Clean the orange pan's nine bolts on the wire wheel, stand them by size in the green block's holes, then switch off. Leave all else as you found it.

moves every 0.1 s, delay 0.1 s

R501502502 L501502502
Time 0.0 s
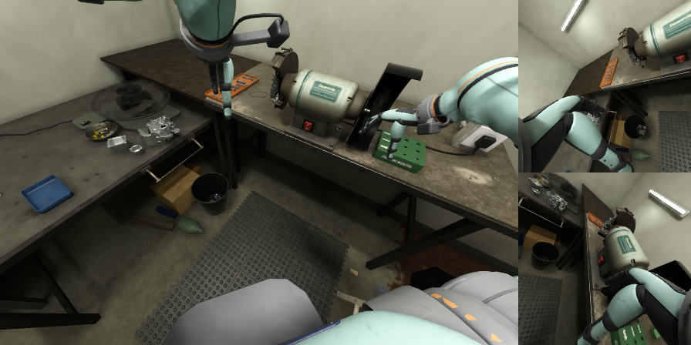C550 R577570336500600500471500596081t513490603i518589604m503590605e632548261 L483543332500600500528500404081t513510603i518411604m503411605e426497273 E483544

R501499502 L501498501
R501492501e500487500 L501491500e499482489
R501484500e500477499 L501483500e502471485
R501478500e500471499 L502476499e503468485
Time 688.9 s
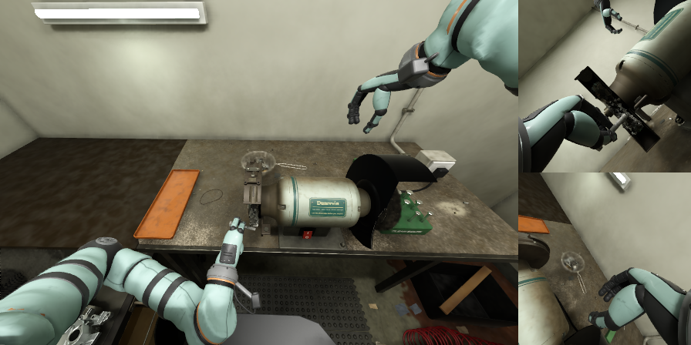C543 R553541337499600500473500596028t512519604i518560605m503560606e616535280 L487605312512555582493583445003t513468605i517454605m504453604e409600287 E502540

hold
hold
hold
hold
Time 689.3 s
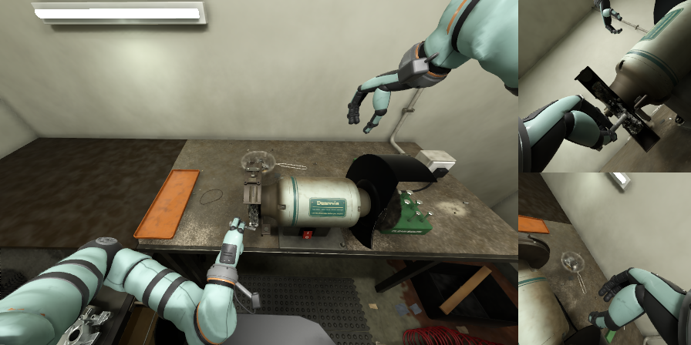C543 R553541337499600500473500596028t512519604i518560605m503560606e616535280 L487605312512555582493583445003t513468605i517454605m504453604e409600287 E502540

hold
hold
hold
hold
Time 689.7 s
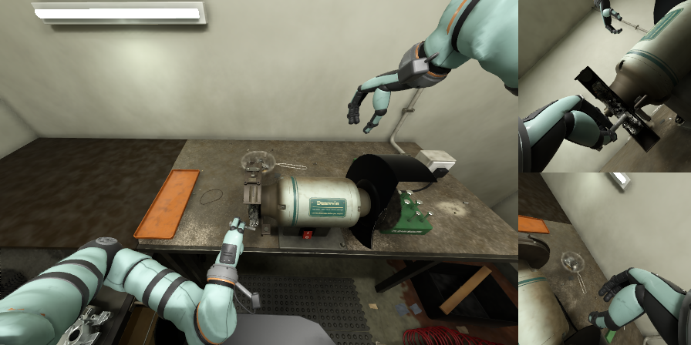C543 R553541337499600500473500596028t512519604i518560605m503560606e616535280 L487605312512555582493583445003t513468605i517454605m504453604e409600287 E502540

hold
hold
hold
hold
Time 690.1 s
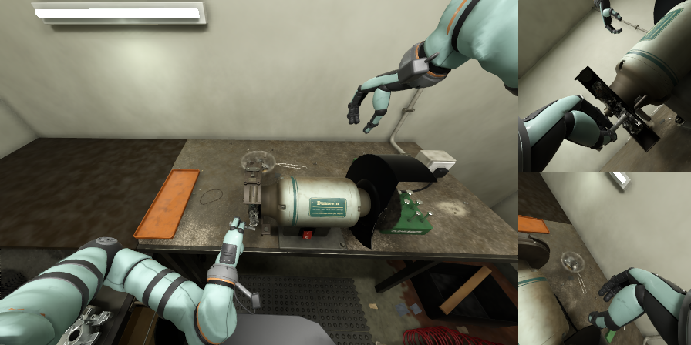C543 R553541337499600500473500596028t512519604i518560605m503560606e616535280 L487605312512555582493583445003t513468605i517454605m504453604e409600287 E502540

hold
hold
hold
hold
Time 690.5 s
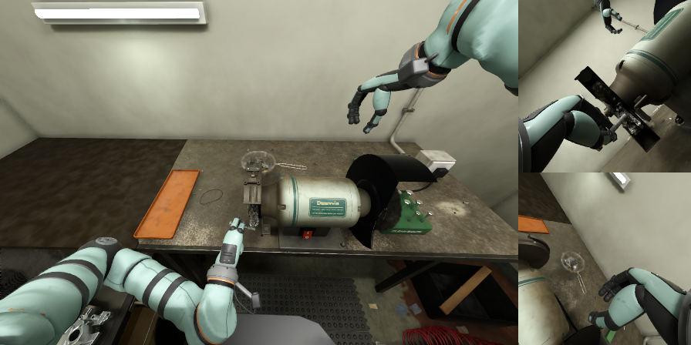C543 R553541337499600500473500596028t512519604i518560605m503560606e616535280 L487605312512555582493583445003t513468605i517454605m504453604e409600287 E502540

hold
hold
hold
hold
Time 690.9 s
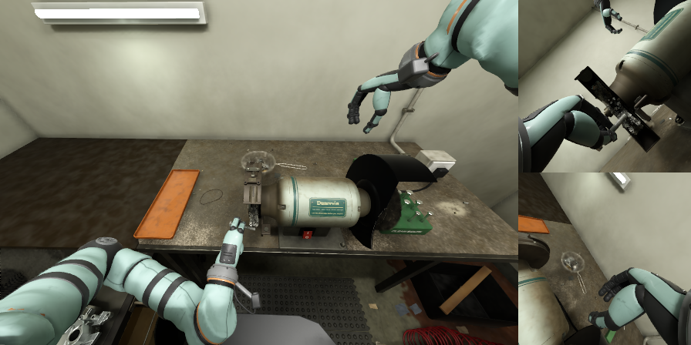C543 R553541337499600500473500596028t512519604i518560605m503560606e616535280 L487605312512555582493583445003t513468605i517454605m504453604e409600287 E502540

hold
hold
hold
hold
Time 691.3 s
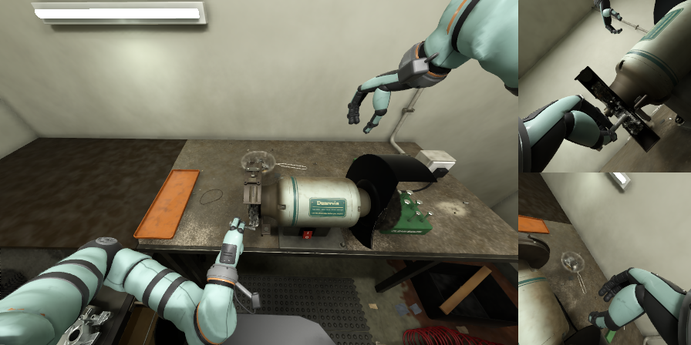C543 R553541337499600500473500596028t512519604i518560605m503560606e616535280 L487605312512555582493583445003t513468605i517454605m504453604e409600287 E502540

hold
hold
hold
hold
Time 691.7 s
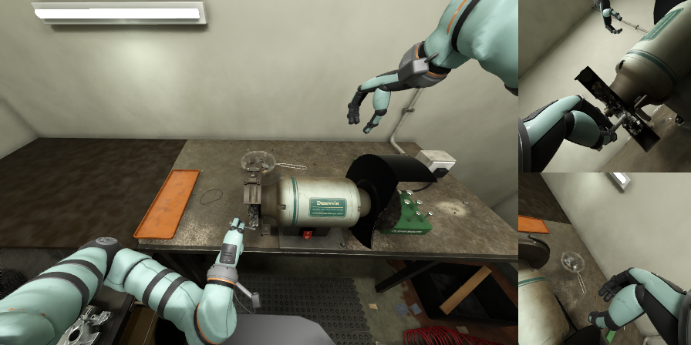C543 R553541337499600500473500596028t512519604i518560605m503560606e616535280 L487605312512555582493583445003t513468605i517454605m504453604e409600287 E502540

hold
Lt502482493i500510496m500504498
hold
hold
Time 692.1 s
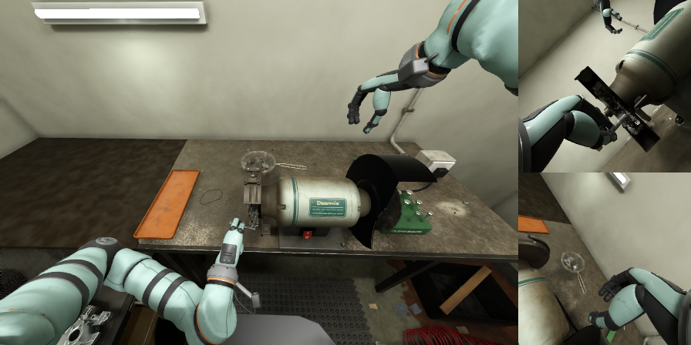C543 R553541337499600500473500596028t512519604i518560605m503560606e616535280 L487605312512555582493583445003t513468605i517454605m504453604e409600287 E502540

hold
hold
hold
hold
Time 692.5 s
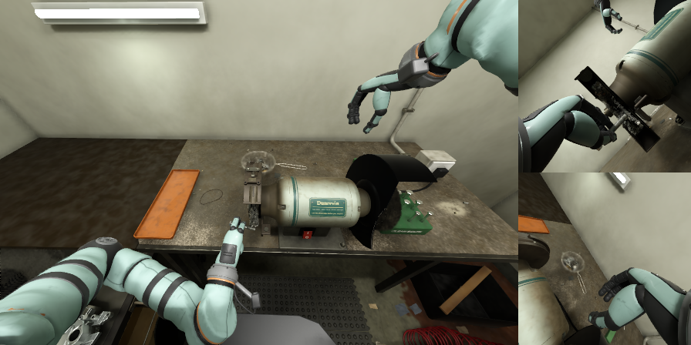C543 R553541337499600500473500596028t512519604i518560605m503560606e616535280 L487605312512555582493583445003t512468605i518454605m504453605e409600287 E502540

hold
hold
hold
hold
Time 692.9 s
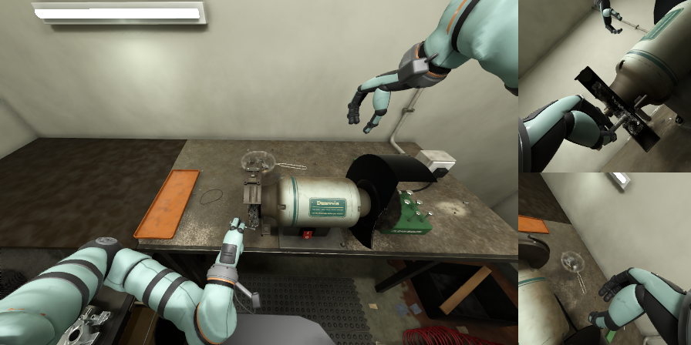C543 R553541337499600500473500596028t512519604i518560605m503560606e616535280 L487605312512555582493583445003t512468605i518454605m504453604e409600287 E502540

hold
hold
hold
hold
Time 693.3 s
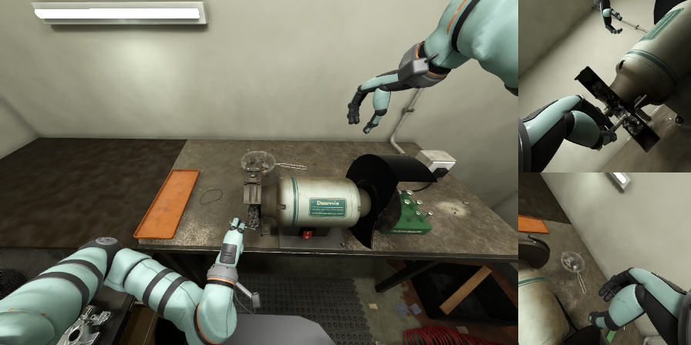C543 R553541337499600500473500596028t512519604i518560605m503560606e616535280 L487605312512555582493583445003t512468605i518454605m504453604e409600287 E502540

hold
hold
hold
Lt504482492i499509496
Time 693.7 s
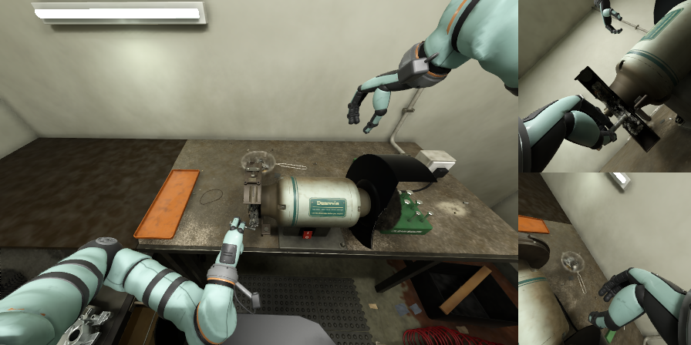C543 R553541337499600500473500596028t512519604i518560605m503560606e616535280 L487605312512555582493583445003t512468605i518454605m504453604e409600287 E502540

hold
hold
hold
hold
